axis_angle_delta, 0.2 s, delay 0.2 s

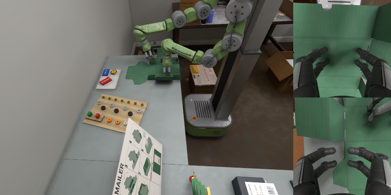R 552 -110 70, -34 0 -94, 0 100 0, 26, tips 19 -21 131, 18 20 130, -18 21 131, -18 -21 130. L 427 39 17, 1 0 -100, 0 100 0, 71, tips 19 43 146, 18 -44 146, -18 -43 146, -18 43 146. Base. Camera 450 1085 852, 11 -67 -73, -99 -7 -8

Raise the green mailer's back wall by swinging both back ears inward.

right position: -1.1 0.3 -3.7; rotation: 0.68 -0.59 -0.42 0.1; gripper: 1.6; thumb: 0.0 0.5 0.0; index: 0.0 -0.5 0.0; middle: 0.0 -0.5 0.0; ring: 0.0 0.5 0.0
left position: -0.2 0.2 -1.1; rotation: 0.04 0.97 -0.25 0.6; gripper: 5.6; thumb: 0.0 0.0 0.0; index: 0.0 0.9 0.1; middle: 0.0 0.0 0.1; ring: 0.0 -1.2 0.1
base: 0.0 0.0 0.0
